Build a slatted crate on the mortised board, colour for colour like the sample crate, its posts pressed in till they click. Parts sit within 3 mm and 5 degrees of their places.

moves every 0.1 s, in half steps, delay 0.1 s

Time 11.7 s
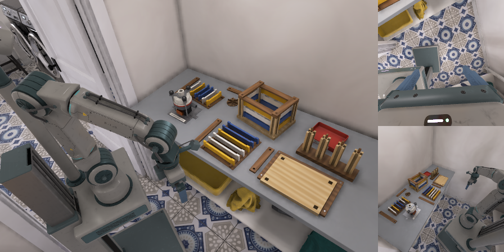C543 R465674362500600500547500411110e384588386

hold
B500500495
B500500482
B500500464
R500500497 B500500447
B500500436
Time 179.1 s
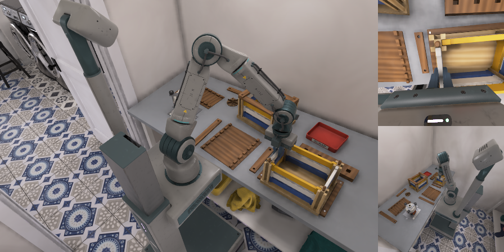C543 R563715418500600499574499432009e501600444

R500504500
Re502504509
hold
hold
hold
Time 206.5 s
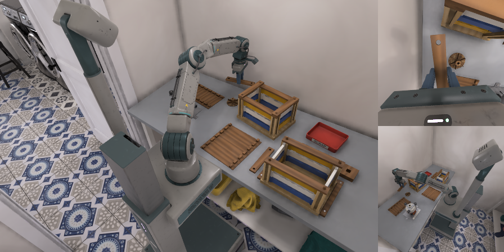C543 R545712555500600501451501413029e484638495

R514424402499466501500
R518458382499466501500
R517482369499464499500e485426435
R517494366499464499500e489434434
R516500365497464500500e498440432
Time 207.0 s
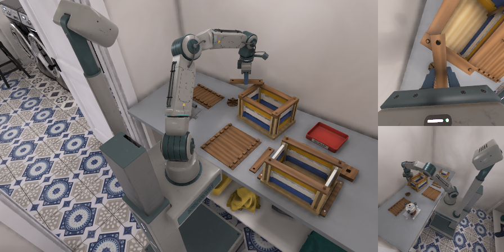C543 R549698526500600501482501402029e481615479

R519500365499464501500e505446431
R519500365500464500500
R516500365500464500500
R516498365499464501500
R519498365497464500500
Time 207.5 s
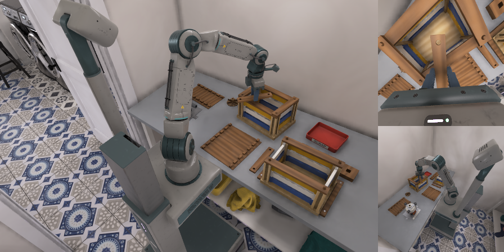C543 R553698491500600501515501401029e482601460

R519500365499466499500
R517500366500466500500
R519498365500464500500
R519498365499464501500
R517498366497464500500
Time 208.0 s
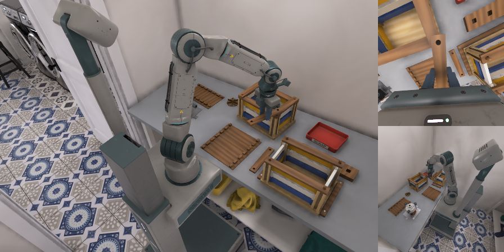C543 R558698456500600501545501411029e485594442

R517500366499464499500
R517500369500464500500
R515500379500468500500
R512500409497476500500
R507498442497484500500e512504495
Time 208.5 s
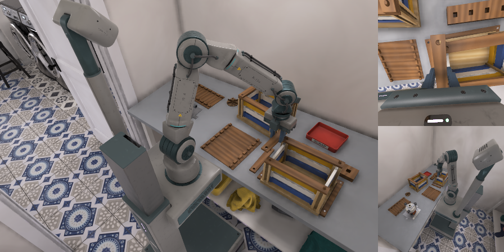C543 R563698423500600501570501428029e489592430

R503498473
R502500493500498500500
hold
R500500500
R500502500
R500510500500498500500
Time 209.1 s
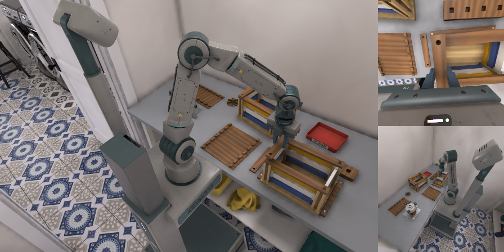C543 R563698417500600500573500432029e490592430

R500518503
R500524503501498499500
R500526500
R499524499
R500522500
